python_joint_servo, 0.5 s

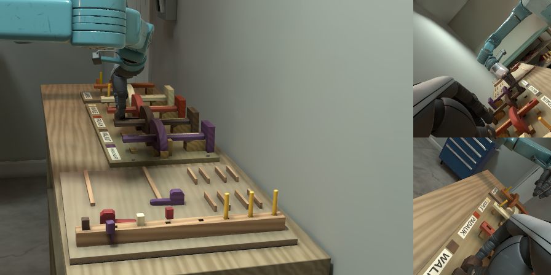R joints 102 28 -102 100 106 -44 -25, 453 1 70, 0 1 -100, 2 100 1, 3, tips 15 34 124, 16 59 126, 7 45 64. L joints 64 53 -37 70 130 -88 -74, 522 289 164, 4 -53 -85, -6 85 -53, 5, tips 15 -37 124, 21 -56 125, 4 -57 125. Torso joints 271. Base. Camera 220 -1396 424, 30 91 -28, 95 -30 4
right.servo_j([1.775, 0.491, -1.779, 1.752, 1.846, -0.762, -0.433])
right.gripper.move(0.003)
right.move_thumb(0.015, 0.034, 0.124)
right.move_index(0.016, 0.059, 0.126)
right.move_middle(0.007, 0.045, 0.064)
left.servo_j([1.125, 0.931, -0.641, 1.217, 2.267, -1.539, -1.293])
left.gripper.move(0.005)
left.move_thumb(0.015, -0.037, 0.124)
left.move_index(0.021, -0.056, 0.125)
left.move_middle(0.004, -0.057, 0.125)
torso.move(0.271)
base.move(0.000, 0.000, 0.000)

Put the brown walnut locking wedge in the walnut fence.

right.servo_j([1.742, 0.510, -1.762, 1.724, 1.853, -0.751, -0.492])
right.gripper.move(0.000)
right.move_thumb(0.015, 0.041, 0.122)
right.move_index(0.017, 0.052, 0.123)
left.servo_j([1.125, 0.931, -0.641, 1.219, 2.267, -1.538, -1.293])
left.move_thumb(0.015, -0.036, 0.124)
